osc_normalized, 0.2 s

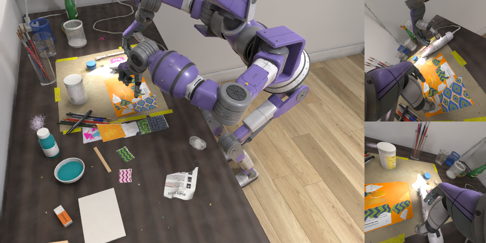R 471 -183 88, -8 23 -97, 69 -70 -22, 64, tips 15 8 124, 21 86 125, 4 86 125, -13 87 122. L 566 8 82, 16 1 -99, -9 100 -1, 39, tips 15 -10 125, 15 -84 125, 6 -44 74, -10 -40 66. Camera 788 844 770, -32 -63 -71, -89 45 0

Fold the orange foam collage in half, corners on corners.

[-0.019, -0.039, 0.000, 0.013, 0.031, -0.224, -0.32, 0.000, 0.000, 0.000, 0.000, 0.000, 0.000, 0.000, 0.000, 0.000, 0.000, 0.000, 0.000, -0.016, -0.200, -0.070, 0.005, -0.019, -0.118, 0.18, 0.000, 0.000, 0.000, 0.000, 0.000, 0.000, 0.000, 0.000, 0.000, 0.000, 0.000, 0.000]
